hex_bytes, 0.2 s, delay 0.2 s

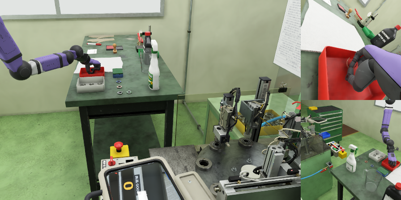R -362 597 1522, 6 99 12, 48 -13 87, 0, tips 18 39 104, 21 52 103, 7 33 73, -8 29 66, -17 31 59. Base. Camera 668, 0 46 89, 100 -1 0

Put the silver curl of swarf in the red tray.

7FF7FD81D800800800FFF800800800800800800800800800800800800800800800800800800
